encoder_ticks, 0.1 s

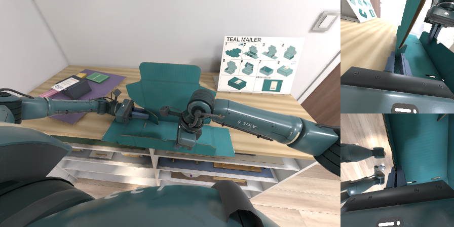R joints 75 7 -86 99 -100 80 -15, 352 101 54, -7 24 -97, 97 26 -1, 3. L joints 60 69 -97 78 5 63 -126, 458 288 44, 27 -95 -15, -96 -27 -1, 14. Torso joints 383. Base. Head 22 45. Camera 105 30 473, 66 26 -71, 37 -93 0
2903,2132,1066,3172,906,2956,1881,3,2735,2837,946,2938,2104,2770,610,14,383,0,0,2048,2296,2560

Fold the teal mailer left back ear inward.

2903,2129,1067,3167,910,2957,1875,5,2736,2829,948,2940,2104,2761,613,0,383,0,0,2048,2294,2560
